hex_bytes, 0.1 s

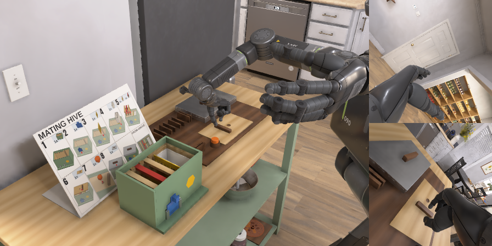R 137 822 1327, 16 99 -6, 58 -4 81, 12, tips 15 28 124, 15 67 125, 7 43 74, -10 40 66, -22 39 59. L 129 220 496, -97 -16 20, 23 -16 96, 96, tips 15 12 123, 21 -106 124, 4 -106 125, -13 -107 122, -28 -104 102. Camera 889, 0 53 85, 100 0 0

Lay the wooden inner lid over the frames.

7F385282480C804827DF78008008008008008008008008008008008008008008008028057FC800800800000800800800800800800800800800800800800800800800
